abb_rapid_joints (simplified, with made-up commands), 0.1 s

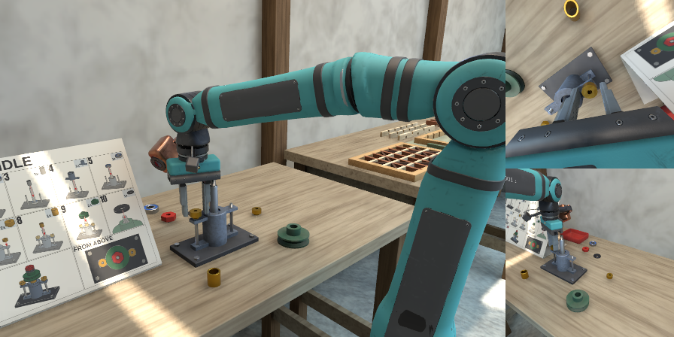R joints -22 -14 116 0 78 36, 474 172 112, 0 0 -100, 23 97 0, 37. Base. Camera -325 541 489, 80 -52 -31, -55 -84 0
MoveAbsJ [-22.5,-13.9,116.2,0.1,77.6,35.6], v10, fine, tool0;
g_MoveTo 37.4;
Set_base [0.0,0.0,0.0];

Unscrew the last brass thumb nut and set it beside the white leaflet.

MoveAbsJ [-22.7,-13.9,116.3,-0.1,77.5,75.5], v10, fine, tool0;
Set_base [-0.1,0.1,0.0];
